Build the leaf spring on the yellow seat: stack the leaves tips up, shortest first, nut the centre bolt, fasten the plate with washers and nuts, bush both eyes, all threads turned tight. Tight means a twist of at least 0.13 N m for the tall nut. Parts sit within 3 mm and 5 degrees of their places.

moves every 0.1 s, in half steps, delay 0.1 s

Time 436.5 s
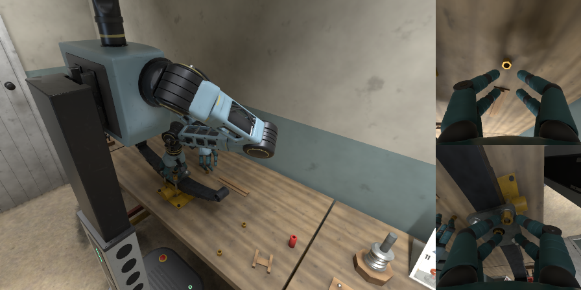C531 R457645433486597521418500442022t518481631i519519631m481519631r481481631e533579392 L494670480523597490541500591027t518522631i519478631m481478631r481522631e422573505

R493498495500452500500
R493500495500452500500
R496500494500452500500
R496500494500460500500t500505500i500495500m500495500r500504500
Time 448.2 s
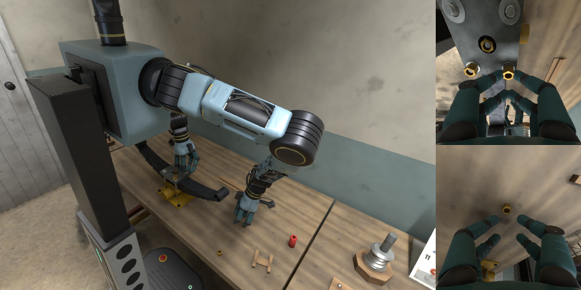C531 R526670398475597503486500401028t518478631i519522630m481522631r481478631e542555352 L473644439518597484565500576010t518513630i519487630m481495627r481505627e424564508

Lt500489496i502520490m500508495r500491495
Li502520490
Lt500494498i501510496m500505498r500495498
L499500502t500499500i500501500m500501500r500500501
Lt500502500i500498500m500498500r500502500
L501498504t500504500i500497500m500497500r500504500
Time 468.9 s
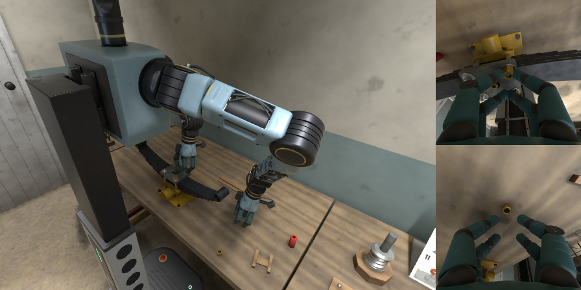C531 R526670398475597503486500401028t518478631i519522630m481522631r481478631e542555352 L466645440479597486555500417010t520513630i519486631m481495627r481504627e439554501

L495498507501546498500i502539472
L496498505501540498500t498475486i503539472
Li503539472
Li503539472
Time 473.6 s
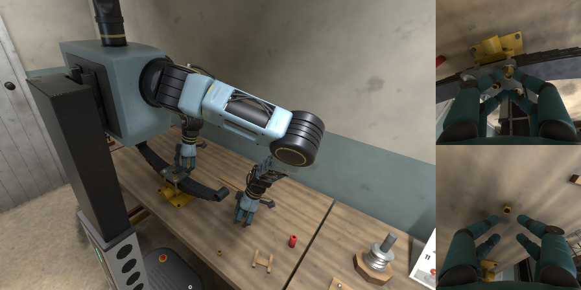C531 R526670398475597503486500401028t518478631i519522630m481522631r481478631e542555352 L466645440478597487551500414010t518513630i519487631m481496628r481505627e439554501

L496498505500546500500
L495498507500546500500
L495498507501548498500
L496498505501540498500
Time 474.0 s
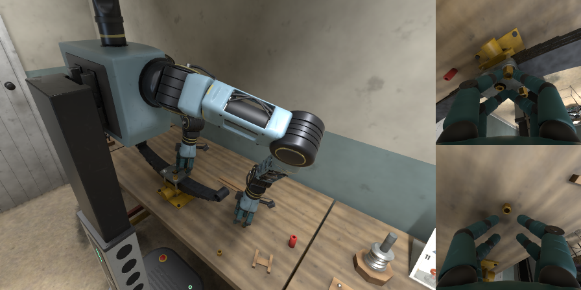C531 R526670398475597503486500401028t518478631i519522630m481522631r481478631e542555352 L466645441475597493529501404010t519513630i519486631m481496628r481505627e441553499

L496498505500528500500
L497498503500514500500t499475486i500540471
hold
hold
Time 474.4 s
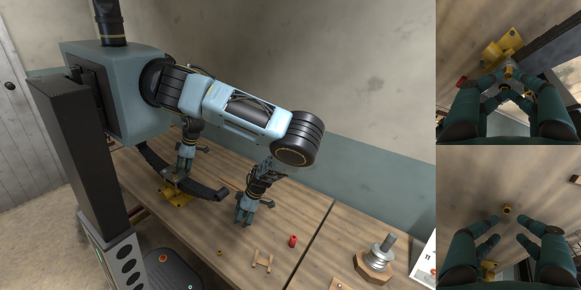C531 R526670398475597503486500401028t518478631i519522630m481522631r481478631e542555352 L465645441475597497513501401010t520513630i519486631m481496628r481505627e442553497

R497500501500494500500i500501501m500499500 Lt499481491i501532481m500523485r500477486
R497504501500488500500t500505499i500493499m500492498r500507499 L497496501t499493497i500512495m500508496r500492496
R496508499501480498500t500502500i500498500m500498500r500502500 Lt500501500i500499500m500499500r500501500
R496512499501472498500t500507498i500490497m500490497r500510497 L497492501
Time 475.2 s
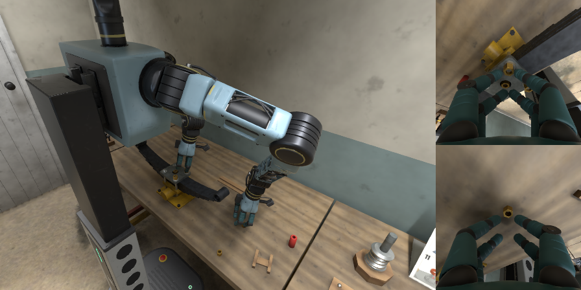C531 R526673398475597498507500400022t518480631i519518631m481518631r481482631e543557355 L465642442475597497512500401019t520517630i519482632m481491628r481509628e442551498

R496522499501488498500r500499500e503512522 L485476520501458496500t498507500m500486502r500514502
R496524499t500506500i500495500m500495500r500505500e502512524 L479482531501452496500t499502501m500491502
R498518499500496500500 L470484545501450496500i500499500m500495501r500505501
R497510501t500506500i500495500m500494500r500505500 L465488553501450496500
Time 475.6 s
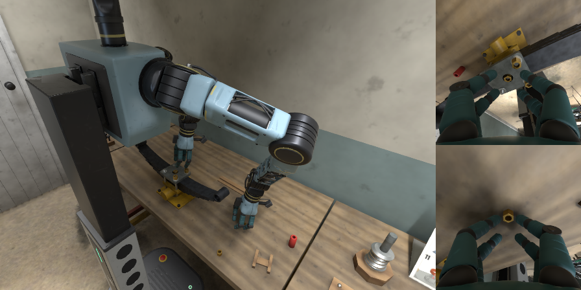C531 R526677398476597497514500401020t518482631i519518631m481518631r481482631e543559358 L463638445479597493534500406036t519526631i519474631m481476631r481524630e438548503

Rt500505500i500495500m500495500r500505500 L458490561501450496500
Rt500510496i500485494m500486494r500514494 L453492568504450495500
Rt500518490i500472484m500474485r500527485 L449494573503448497500
Rt500520489i500468481m500473483r500528483 L447494579503448497500
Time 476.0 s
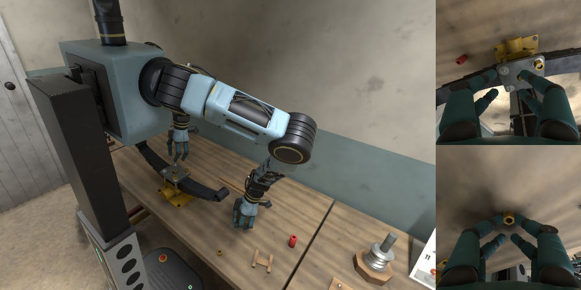C531 R526678398475597496515500401013t518486632i519515632m481511631r481488631e543559360 L458637453484598489555500417036t519526631i519474631m481475631r481525631e427545512

Rt500516492i500474486m500483490r500517490 L445496585503450497500
Rt500519491i500470483m500480488r500520488 L442496588503450497500
R498498499t501524487i500464476m500474481r500526481 L441498590505450498500e373494530
Rt501524486i500463474m500473480r500527480 L440498589505450498500e357510520
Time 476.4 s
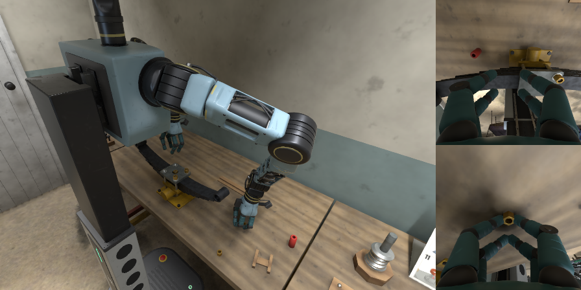C531 R526678398475597496515500401011t518487630i519514631m481505627r481495627e543559360 L449636468490599486579499438036t519526631i519474631m481474631r481525631e410542520

Rt500525486i500462474m500472480r500528480 L439500591505450498500e353516508
R498498499501502498500 L438500593505450498500e360512496
Ri500462473 L438500593506450500500e367510486
R498500499 L439500591506450500500e377508476
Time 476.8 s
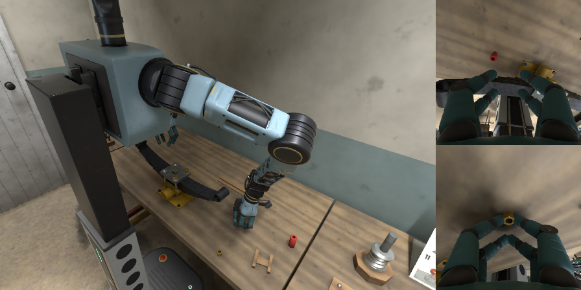C531 R526678398475597496515500401010t518488630i519514631m481505627r481495627e543560359 L441636481495599486591499459036t519526631i519474631m481474631r481525631e386543522

R498500499 L440502589506450500500
R499496502 L441502590506448500500
R501484511500504500500 L442502588506448500500
R502468526500508500500 L445502587508448501500
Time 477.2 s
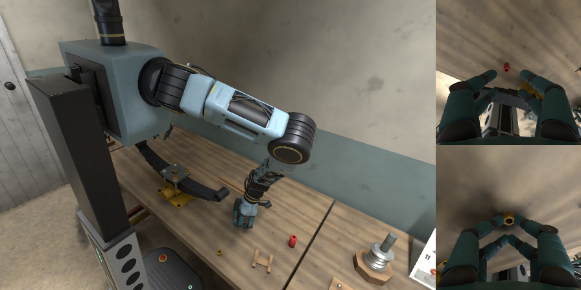C531 R526678398476597497514500401010t518488630i519514631m481505627r481495627e543559360 L432636496499599488599499486036t519526631i519474631m481474631r481525631e367544518

R499452557500512500500 L446502583508450503500
R496440585500514500500 L447504581506450502500
R488432608500514500500 L447506579506450502500
R476428617500514500500 L449506580506450502500
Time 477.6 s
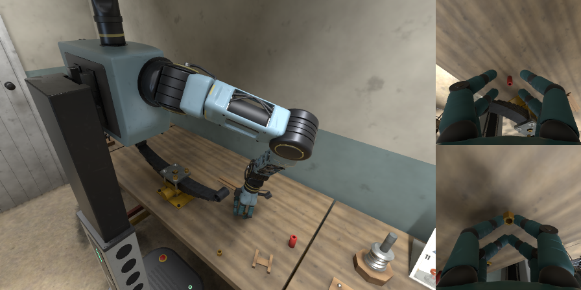C531 R526670407476597498508500400010t518488630i519514631m481505627r481495627e544557360 L422636511502600492598500518036t519526631i519474631m481474631r481525631e356543513

R461426620500514500500 L450508578508450503500
R447426617500514500500 L450510576508450503500
R431428607500512500500e508494568 L451514574508450503500
R417430598502512501500e507490572 L451518574505450504500
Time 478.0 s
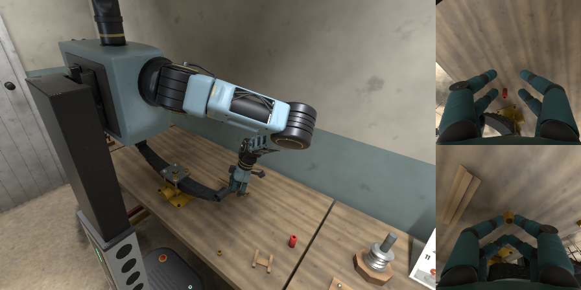C531 R521660424476597500501500400010t518488630i519514631m481505627r481495627e546556368 L416638523502600495591500541036t519526631i519474631m481474631r481525631e351543509

R404432587502512501500e503494571 L453520575505450504500
R393434577501512503500e498498573 L454522571505452504500
R382440565499512502500e493504576 L460520560505460504500
R374444554499512502500e489504581 L470518545504470501500
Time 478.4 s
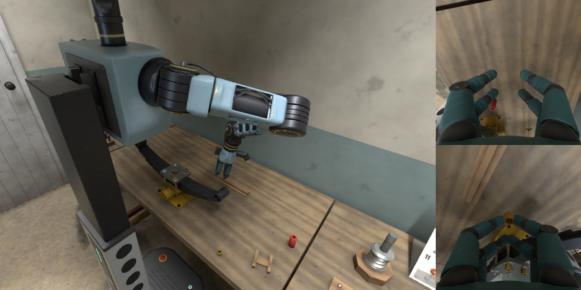C531 R507649440476597502494500400010t518488630i519514631m481505627r481495627e546555379 L408641535502600498576500565036t519526631i519474631m481474631r481525631e350543508

R366450545500510500500 L482510528504482501500
R362456537502510501500 L492504512
R364464531502510501500
R369472524501510503500
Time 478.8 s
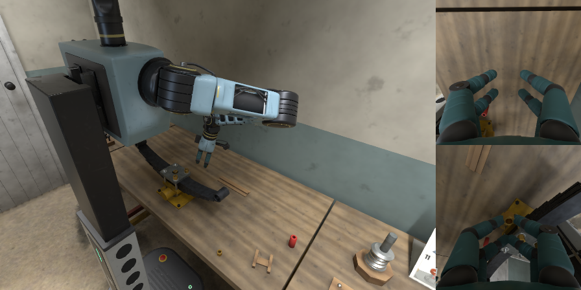C531 R484640449476597503488500401010t518488630i519514631m481505627r481495627e544556393 L404643541501600499567500575036t519526631i519474631m481474631r481525631e350543509

R379480519501508503500
R388486516501508503500t501524487i500461472
R404494513502508501500
R418498512
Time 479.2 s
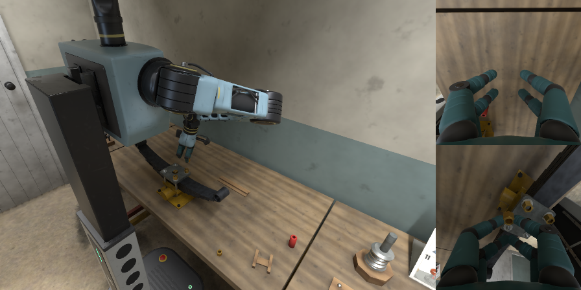C531 R464637453476597504483500402010t518488630i519514631m481505627r481495627e538561406 L404643541501600500567500575036t519526631i519474631m481474631r481525631e350543509

R435502509500506500500
R449504508
R465504505
R475504504502502501500
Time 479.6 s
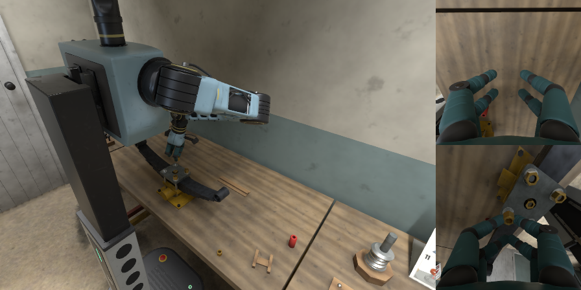C531 R454637454476597505480500402010t519488630i519514631m481505627r481495627e531565413 L404643541501600500567500575036t519526631i519474631m481474631r481525631e350543509

R482502502
R487502502
hold
hold
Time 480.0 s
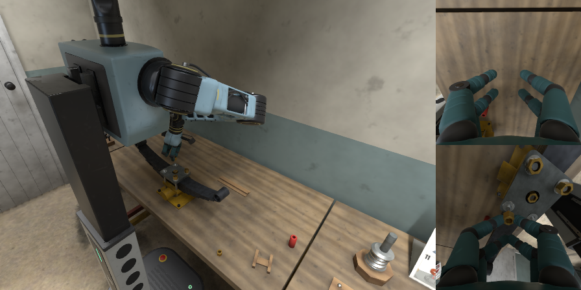C531 R451638455476597505479500402010t519488630i519514631m481505627r481495627e529566416 L404643541501600500567500575036t519526631i519474631m481474631r481525631e350543509

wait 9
Ri501461471
hold
R502500494 L502498494
hold
hold
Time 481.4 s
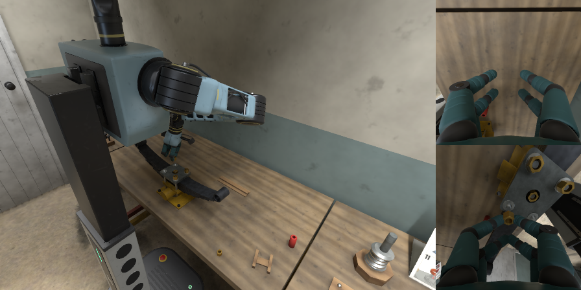C531 R450638455476597506479500402010t519488630i519514631m481505627r481495627e528566416 L404643541501600500567500575036t519526631i519474631m481474631r481525631e350543509

Rt499524488i501461471 L501498496
Ri501461471 L501498496
Ri501461471
Ri501461471
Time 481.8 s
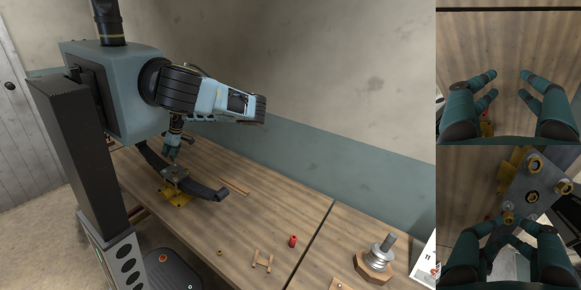C531 R451638455476597506479500402010t518487630i519513630m481505627r481495627e528566416 L404643541501600500567500575036t519526631i519474631m481474631r481525631e350543509

R501504496i501461471e499496504
R503516499i501461471
R504526499i501461471
R503526499499500502500i501461471
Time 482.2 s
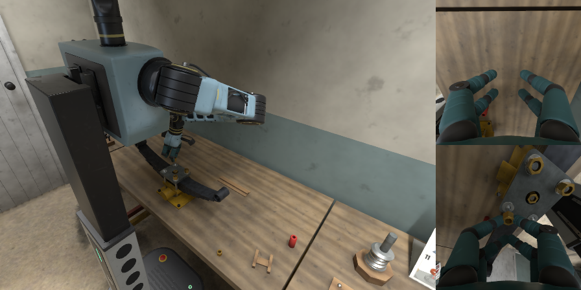C531 R451640455476597506479500402010t518487630i519513630m481505627r481495627e528566416 L404643541501600500567500575036t519526631i519474631m481474631r481525631e350543509

R501522498i501461471
R501516496i501461471
R501512498500506500500i501461471
R502506501500520500500i501461471
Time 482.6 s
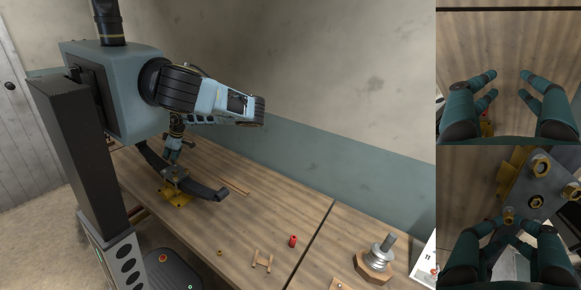C531 R451643455475597505479500402010t518487630i519513630m481505627r481495627e528568415 L404643541501600500567500575036t519526631i519474631m481474631r481525631e350543509

R501504503500534500500i501461471
R503500503500542500500i501461472
R503500503500546500500i501461471
R503500503500546500500i501461472
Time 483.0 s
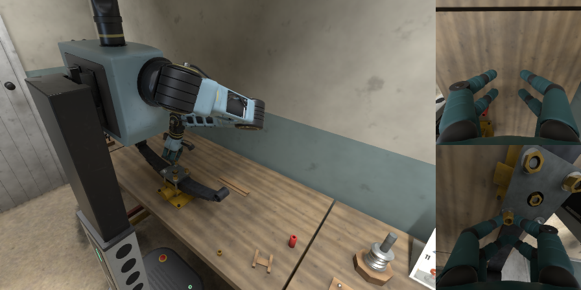C531 R451644456477597509463500407010t518487630i519513630m481505627r481495627e528570414 L404643541501600500567500575036t519526631i519474631m481474631r481525631e350543509

R503500503501546498500i501461472
R504500501501546498500i501461472
R504500501501540498500i501461471e498510493
R504500499502526501500
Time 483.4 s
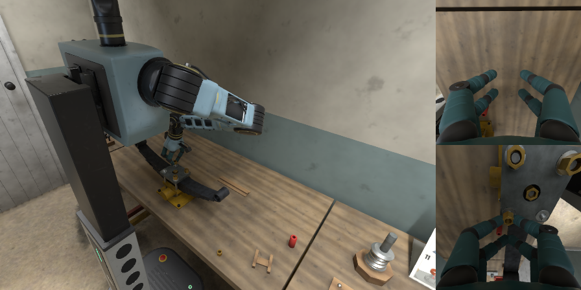C531 R452644457480597514440500420010t518487630i519513630m481505627r481495627e527573412 L404643541501600500567500575036t519526631i519474631m481474631r481525631e351543509

R503500499
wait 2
R501500498500500500500
Rt501520491i501467479m500477485r500523485
R503498499t500508497i500486494m500491495r500510495
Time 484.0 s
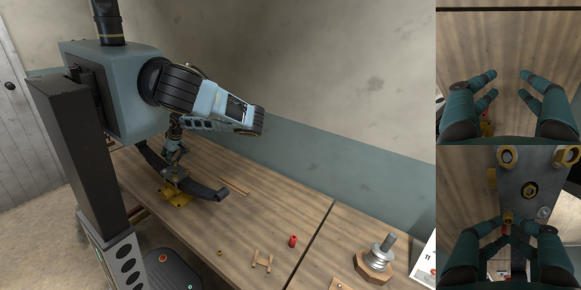C531 R452644457481597516434500425010t518487630i519513630m481505627r481495627e527573411 L404643541501600500567500575036t519526631i519474631m481474631r481525631e351543509

R504498499t500499500i500501500m500501500r500499500
Rt500497500i500503500m500503500r500497500
R506496502t500496500i500503500m500503500r500497500
R507496505r500498500
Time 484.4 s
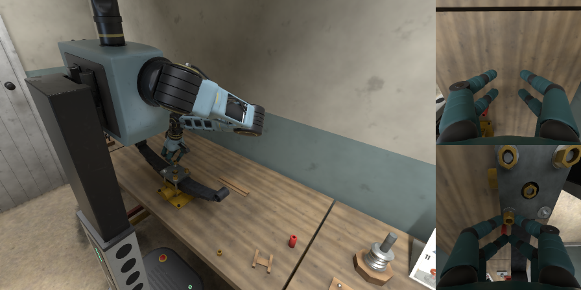C531 R452644458481597516434500425015t518486631i519517631m481507628r481493628e527573411 L404643541501600500567500575036t519526631i519474631m481474631r481525631e351543509

R508496507t500499500
R504496512i500498499
R498498518
R497498528i500494498
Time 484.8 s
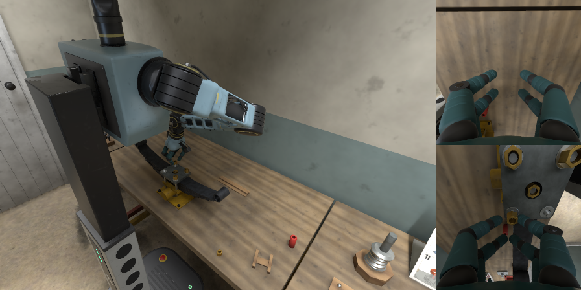C531 R453644459481597516434500425022t518483631i519521632m481509628r481491628e527573411 L404643541501600500567500575036t519526631i519474631m481474631r481525631e351543509

R495500532i500492498
R473500499i500490497
R451500458i500488497
R460500444
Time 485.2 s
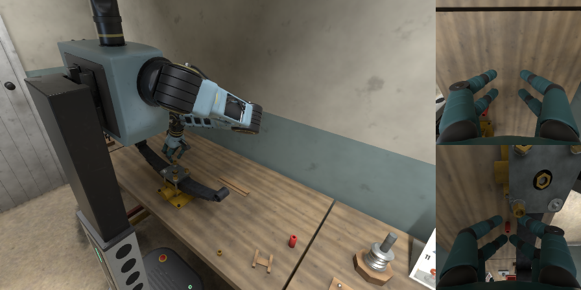C531 R452643463481597516434500425022t518483631i519521631m481509628r481491628e525573414 L404643541501600500567500575036t519526631i519474631m481474631r481525631e351543509

R487498459t500499500i500499500m500505501r500495501
R515498480i500503501m500507502r500493502
R525500488
R529500483t501501500i500503502m500505502
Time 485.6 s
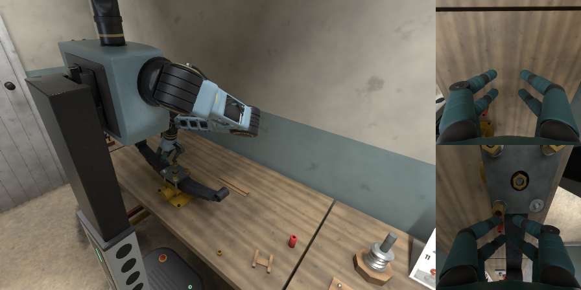C531 R448643457481597517434500425017t517481631i519515629m481512628r481488629e525575413 L404643541501600500567499575036t519526631i519474631m481474631r481525631e351543509

R524500472i500502501
R516500461e515494486
R507500460t502506498
R525500496
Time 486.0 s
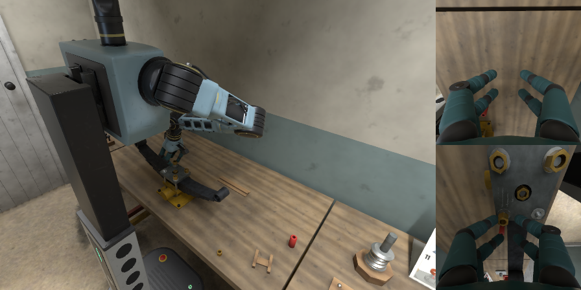C531 R452643454481597517434500425024t518477632i519518631m481516630r481485630e528574409 L405644541501600500567500575036t519526631i519474631m481474631r481525631e351543509

R548500540t501507498
R541500552
R515500535t499499500m500501500r500498501
R487500514t499498501i500501500
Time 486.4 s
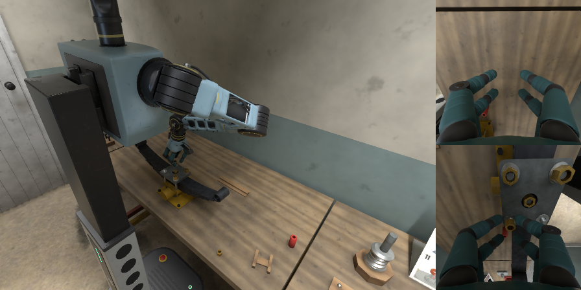C531 R457644457481597516434500425018t519484630i519518631m481516630r481484630e530572408 L404643541501600500567499575036t519526631i519474631m481474631r481525631e350543509

R473498505r500498501
R470498513i500499500m500501501
R473498522t500499500
R484500535
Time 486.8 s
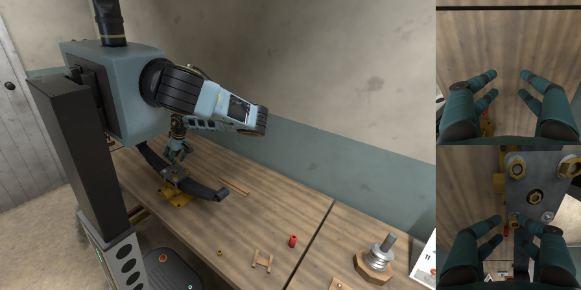C531 R455644458481597516434500425024t518482631i519522632m481517630r481483631e528573411 L405643540501600500567499575036t519526631i519474631m481474631r481525631e350543509

R490500535i500493499
R473500497i500491498e483502518
R452500454i500490498
R461500442
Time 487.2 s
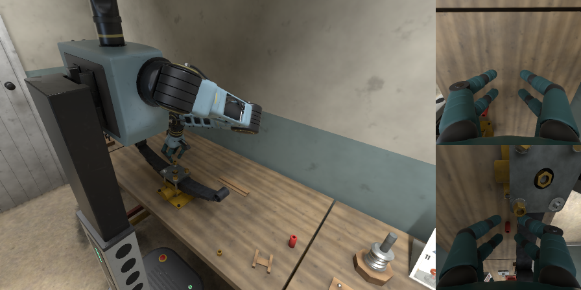C531 R452644463481597516434500425025t518481631i519523632m481518631r481483631e525573414 L404644541501600500567500575036t519526631i519474631m481474631r481525631e351543509

R487498459i500499500r500499500
R513500481i500503500
R525500488
R527500482t501503500
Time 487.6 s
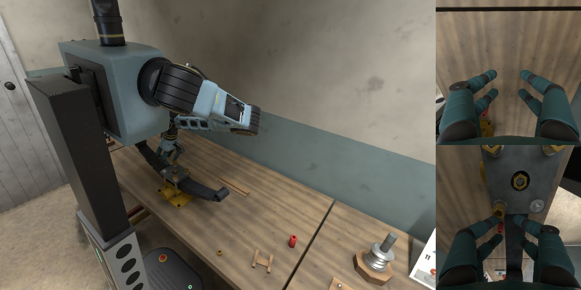C531 R448644457481597517434500425021t518479631i519516631m481518631r481482631e525574413 L404643541501600500567499575036t519526631i519474631m481474631r481525631e350543509

R524500472t501504500
R515500463t501505499
R507500462t501507498
R525500496t500508498
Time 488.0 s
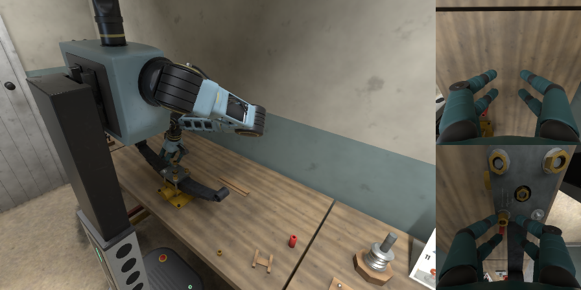C531 R452644454481597517434500425026t519477632i519518631m481518631r481482631e528573410 L405643541501600500567500575036t519526631i519474631m481474631r481525631e350543509

R548500540t500508498
R541500552
R515500535t500499500
R487500513t500497501m500501500e486498521
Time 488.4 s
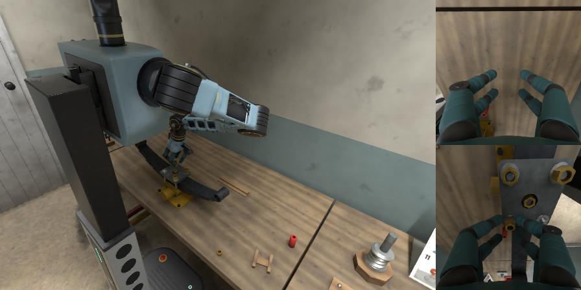C531 R457644457481597516434500425017t519485630i519519631m481518631r481482631e530572408 L404643541501600500567499575036t519526631i519474631m481474631r481525631e350543509

R473498505t500496501i500499500
R470498513
R473498522i500498501
R484500533i500495500
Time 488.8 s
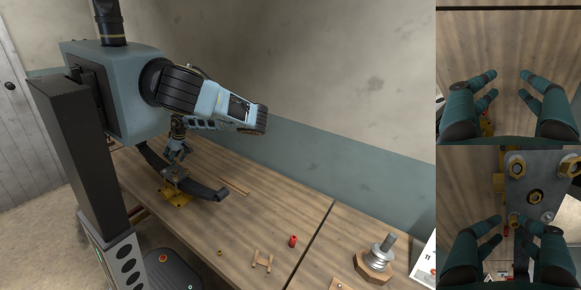C531 R455644458481597516434500425024t519482631i519522631m481519631r481482631e528572411 L405643540501600500567499575036t519526631i519474631m481474631r481525631e351543509

R493500533i500493499
R475500498i500491498
R452500454i500490498
R459500441i500492498
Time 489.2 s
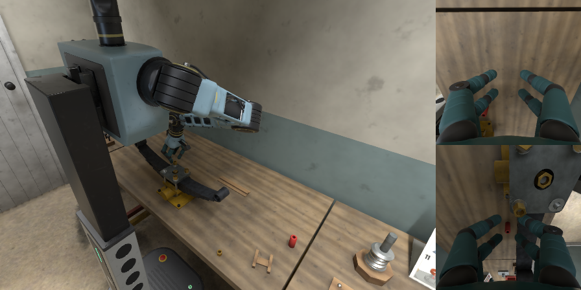C531 R452644463481597516434500425024t519482631i519521632m481519631r481482631e525572414 L404644541501600500567500575036t519526631i519474631m481474631r481525631e351543509

R485498459i500499500
R513498481i500502500
R527500488i500504500
R529500483t500503499i500503500
